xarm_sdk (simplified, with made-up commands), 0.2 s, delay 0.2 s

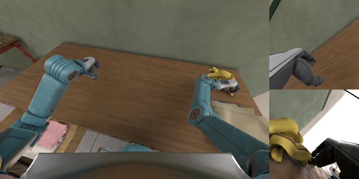R 491 -630 826, -11 -70 -71, -11 -70 71, 0, tips 15 37 126, 22 52 126, 1 51 125. L 527 216 953, 26 0 -97, -97 0 -26, 50, tips 15 -14 125, 21 -80 125, 5 -80 125. Base. Head 0 55. Camera 155 0 1314, 57 0 -82, 0 -100 0
right.set_servo_cartesian([490.5, -630.5, 826.0, 134.8, 0.1, -8.7])
right.set_gripper_position(0)
right.move_thumb(15.2, 37.4, 125.6)
right.move_index(21.7, 51.6, 126.1)
right.move_middle(1.4, 50.7, 125.3)
left.set_servo_cartesian([527.5, 215.9, 952.9, -164.9, 0.2, -89.8])
left.set_gripper_position(445)
left.move_thumb(14.7, -14.4, 124.7)
left.move_index(21.4, -79.7, 124.9)
left.move_middle(4.5, -79.6, 125.0)
base.move(0.0, 0.0, 0.0)
head.move(-0.1, 55.0)

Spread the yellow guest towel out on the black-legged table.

right.set_servo_cartesian([488.1, -630.7, 834.3, 134.8, 0.1, -8.7])
right.move_thumb(20.6, 80.5, 102.6)
right.move_index(17.5, 23.7, 111.0)
right.move_middle(5.2, 38.3, 118.0)
left.set_gripper_position(450)
left.move_middle(4.5, -79.6, 124.9)
base.move(0.0, -0.1, 0.0)
